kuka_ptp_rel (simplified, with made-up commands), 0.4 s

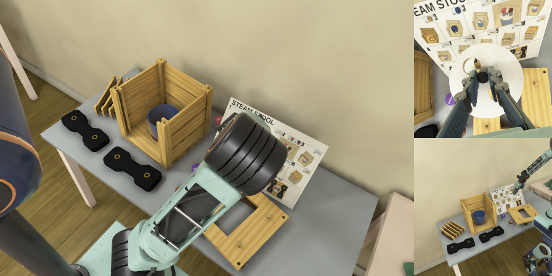R joints 47 28 55 127 -80 22 -109, 543 2 285, 50 0 -87, 1 -100 1, 19. Torso joints 406. Base. Camera -75 -198 1116, 55 32 -78, 56 -82 6

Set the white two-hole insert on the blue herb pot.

PTP_REL {A1 -2.39, A2 2.98, A3 9.42, A4 -4.04, A5 9.99, A6 4.48, A7 -16.56}
GRIP(0.2)
